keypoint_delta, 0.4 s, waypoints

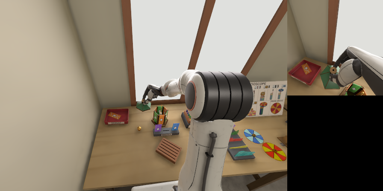R 7 605 661, -48 88 -1, -9 -4 99, 11, tips 21 44 176, 22 89 178, 10 64 89, -14 61 80, -31 59 72. Base. Camera 819, 0 64 77, 100 0 0

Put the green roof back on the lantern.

R585453475499500534509501512t502519494i503480494m500500500r499500500l501500500 B500500500
